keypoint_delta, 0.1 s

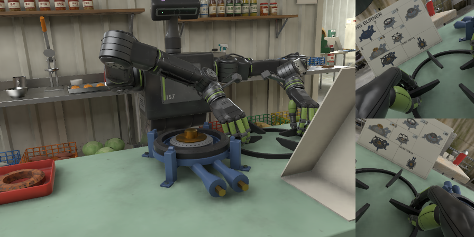R 176 299 866, 25 97 -5, 31 -13 -94, 7, tips 15 36 125, 24 58 125, 6 58 125, -10 40 66, -21 39 60. L 367 297 931, -16 97 -20, -30 15 94, 11, tips 15 -34 125, 21 -60 126, 4 -60 126, -13 -60 122, -28 -56 110. Base. Camera 325, -1 25 97, 100 5 0

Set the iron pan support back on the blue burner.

R500500500502498494498500506t500499500i500496500m500495500r500500500l500500500 L500500501501500495498501504t500494500i500499500m500499500r500499500l500502500 B500500500
